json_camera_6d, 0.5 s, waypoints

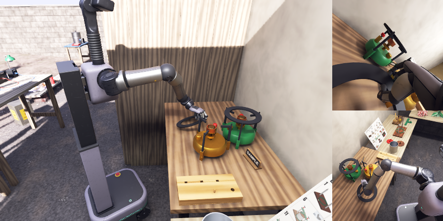R 233 68 1177, 29 92 26, 73 -4 -69, 13, tips 13 21 92, 15 55 91, 5 38 53, -8 36 47. Base. Camera 697, -1 -88 -48
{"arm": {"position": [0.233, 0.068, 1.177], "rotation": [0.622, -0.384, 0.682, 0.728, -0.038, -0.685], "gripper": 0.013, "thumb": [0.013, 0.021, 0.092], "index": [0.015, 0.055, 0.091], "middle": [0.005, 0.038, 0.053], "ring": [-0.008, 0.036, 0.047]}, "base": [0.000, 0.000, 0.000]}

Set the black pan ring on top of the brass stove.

{"arm": {"position": [0.177, -0.026, 1.176], "rotation": [0.626, -0.382, 0.680, 0.478, -0.501, -0.721], "gripper": 0.000, "thumb": [0.017, 0.048, 0.076], "index": [0.021, 0.029, 0.071], "middle": [0.005, 0.037, 0.053], "ring": [-0.008, 0.036, 0.047]}, "base": [0.000, 0.000, 0.000]}
